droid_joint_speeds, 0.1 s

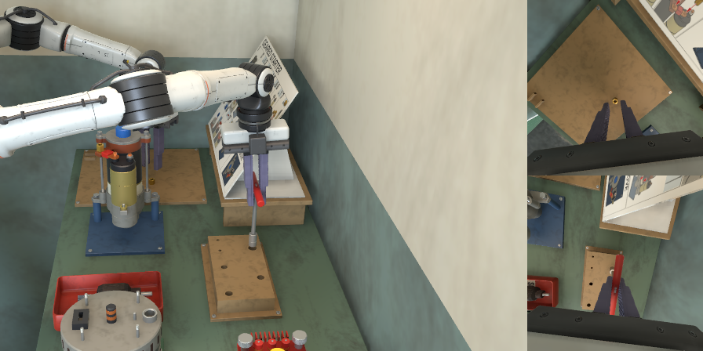R joints 104 23 -120 53 -69 77 -40, 630 -255 156, 7 -5 -100, 90 -42 8, 14. L joints 90 19 -106 59 -82 77 69, 588 153 62, 0 0 -100, 50 -87 0, 26. Torso joints 359. Base. Camera -68 -1226 846, 52 71 -47, 82 -56 7

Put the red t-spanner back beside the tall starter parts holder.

[-0.04, -0.02, 0.00, -0.01, -0.01, -0.03, 0.02, 1.00, 0.00, 0.00, 0.00, 0.00, 0.00, 0.00, 0.00, 0.80, 0.000, 0.000, 0.000, 0.00]
